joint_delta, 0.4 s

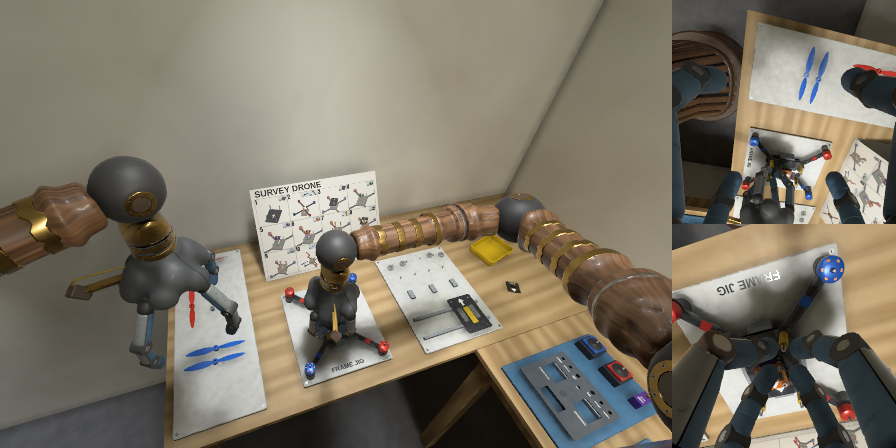R joints 29 72 -100 117 69 -89 60, 516 2 104, 1 0 -100, 87 50 1, 24, tips 0 -22 179, 22 0 179, 0 22 179, -22 0 179. L joints 70 93 -83 134 97 -93 -58, 495 293 320, 0 0 -100, 54 84 0, 150, tips 0 85 179, 85 0 179, 0 -85 179, -85 0 179. Torso joints 431. Base. Camera 116 170 852, 68 -28 -68, -33 -94 6

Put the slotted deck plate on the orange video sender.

R499504509504509492502501t500500500i500500500m500500500r500500500 L500500500500500500500501t500500500i500500500m500500500r500500500 B500500500
